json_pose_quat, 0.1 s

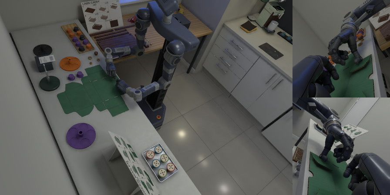R 401 -49 28, 15 55 -82, 21 79 57, 28, tips 16 17 107, 16 75 107, 6 43 74, -10 40 66, -21 39 59. L 400 44 28, 14 -55 -82, -22 79 -57, 28, tips 16 -17 107, 16 -76 108, 6 -44 75, -10 -41 66, -21 -39 60. Base. Camera 964 964 1334, -43 -44 -79, -84 52 16
{"right": {"position": [0.401, -0.049, 0.028], "rotation": [0.038, 0.125, 0.945, 0.298], "gripper": 0.028, "thumb": [0.016, 0.017, 0.107], "index": [0.016, 0.075, 0.107], "middle": [0.006, 0.043, 0.074], "ring": [-0.010, 0.040, 0.066], "little": [-0.021, 0.039, 0.059]}, "left": {"position": [0.400, 0.044, 0.028], "rotation": [0.035, -0.126, 0.946, -0.297], "gripper": 0.028, "thumb": [0.016, -0.017, 0.107], "index": [0.016, -0.076, 0.108], "middle": [0.006, -0.044, 0.075], "ring": [-0.010, -0.041, 0.066], "little": [-0.021, -0.039, 0.060]}, "base": [0.000, 0.000, 0.000]}

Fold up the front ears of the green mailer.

{"right": {"position": [0.401, -0.051, 0.031], "gripper": 0.027, "index": [0.016, 0.076, 0.107], "ring": [-0.010, 0.041, 0.066]}, "left": {"position": [0.400, 0.047, 0.031], "rotation": [0.036, -0.126, 0.945, -0.299], "gripper": 0.027, "thumb": [0.016, -0.018, 0.106]}}
